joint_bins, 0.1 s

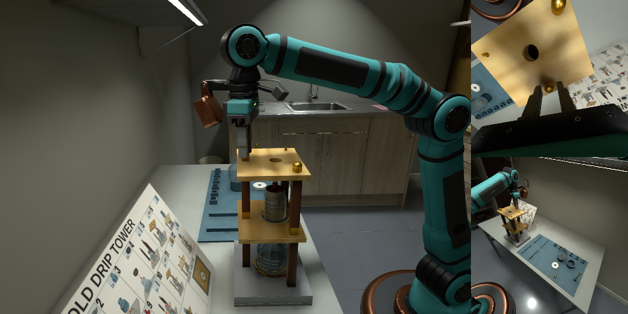R joints -24 13 63 0 104 27, 699 290 355, -2 0 -100, 5 100 0, 30. Camera 586 912 562, 20 -92 -33, -98 -21 -2

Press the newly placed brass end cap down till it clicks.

128 128 127 128 129 128 69
